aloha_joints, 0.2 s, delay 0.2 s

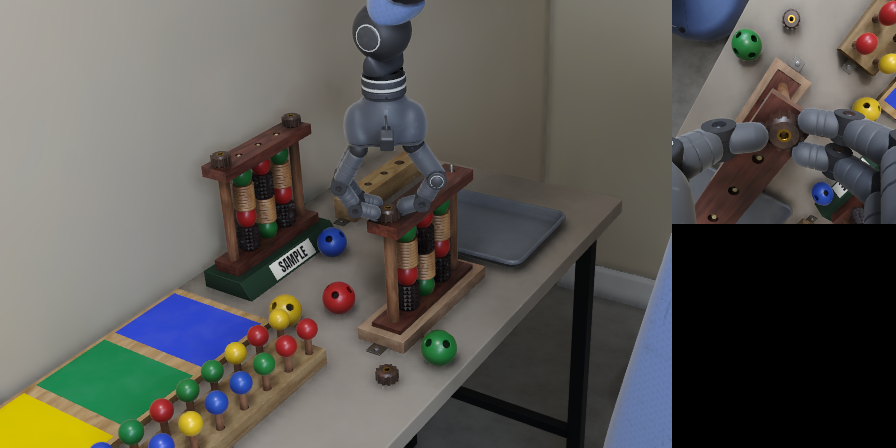R joints 126 21 -107 122 -69 26 151, 587 15 206, 1 1 -100, 77 63 1, 21, tips 0 -24 158, 15 20 161, -15 18 161. Torso joints 519. Base. Camera -247 945 840, 63 -62 -46, -73 -68 -7
[2.199, 0.366, -1.859, 2.122, -1.212, 0.455, 2.640, 0.14, 0.000, -0.024, 0.158, 0.015, 0.020, 0.161, -0.015, 0.018, 0.161, 0.519, 0.000, 0.000, 0.000]

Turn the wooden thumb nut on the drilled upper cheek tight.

[2.185, 0.370, -1.844, 2.123, -1.230, 0.450, 2.815, 0.12, 0.000, -0.025, 0.158, 0.015, 0.021, 0.161, -0.015, 0.019, 0.161, 0.519, 0.000, 0.000, 0.000]
